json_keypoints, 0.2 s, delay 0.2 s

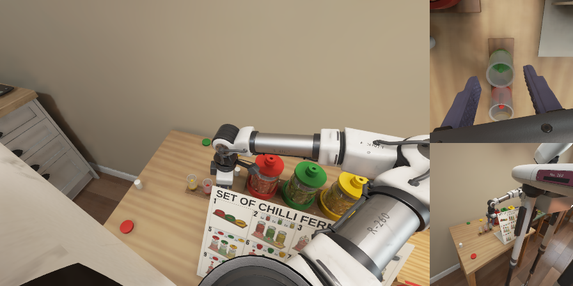R 547 187 103, 1 0 -100, -90 -43 -1, 52. Base. Camera 239 41 670, 59 35 -72, 51 -86 0
{"arm": {"points": [545.4, 186.6, 222.8, 579.3, 202.2, 103.2, 513.8, 171.2, 102.5]}, "base": [0.0, 0.0, 0.000]}

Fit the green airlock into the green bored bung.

{"arm": {"points": [546.4, 185.1, 186.2, 580.2, 200.7, 66.5, 514.7, 169.7, 65.9]}, "base": [-0.2, -0.1, 0.000]}
